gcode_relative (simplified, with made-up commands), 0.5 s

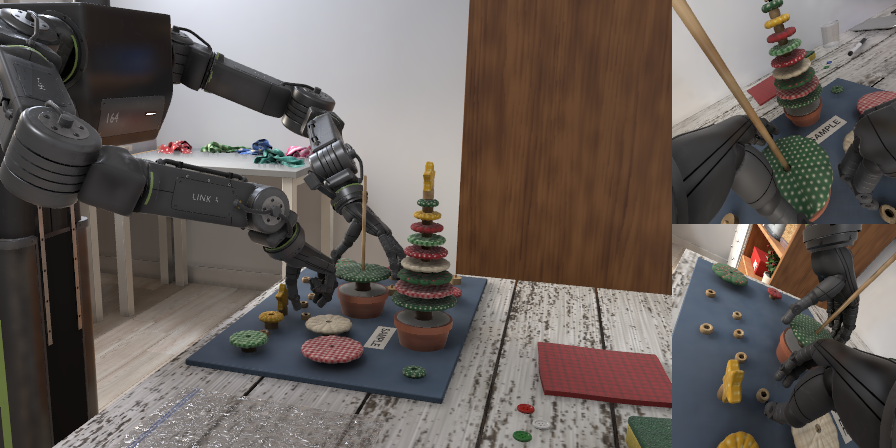R 481 -76 43, -7 11 -99, 64 76 4, 25, tips 13 20 105, 20 58 106, 6 58 106, -9 34 55, -18 33 50. L 552 -5 81, -6 -34 -94, -98 18 0, 81, tips 13 19 98, 17 -98 99, 3 -99 100, -10 -99 97, -24 -95 81. Base. Camera 843 -1085 409, -29 93 -22, 95 30 1

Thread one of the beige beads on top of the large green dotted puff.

T1 G91 G1 X-4.4 Y3.9 Z-10.9 A0.0 B0.0 C0.0 S25.9
